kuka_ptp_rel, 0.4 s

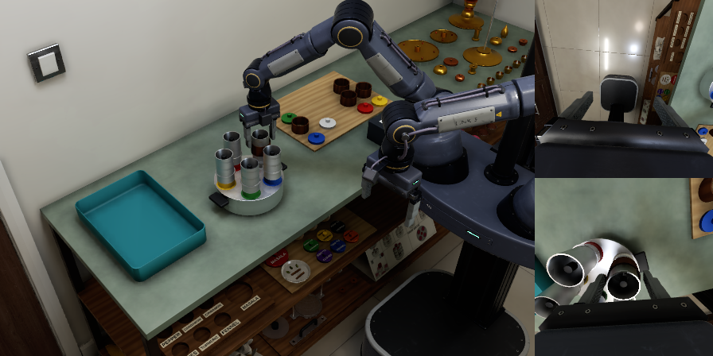R joints 16 33 -49 87 17 53 39, 352 -570 963, 0 0 -100, -97 22 0, 69. L joints -41 37 -4 79 -14 77 41, 445 -33 1129, 0 0 -100, 0 -100 0, 110. Torso joints 576. Base. Camera 1230 483 2011, -49 -57 -66, -75 66 -2

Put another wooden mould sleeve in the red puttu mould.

R: PTP_REL {A1 -1.11, A2 -7.84, A3 -3.31, A4 0.67, A5 -4.68, A6 5.23, A7 -1.68}
L: PTP_REL {A1 -0.04, A2 0.10, A3 0.01, A4 -0.15, A5 0.00, A6 0.09, A7 0.03}
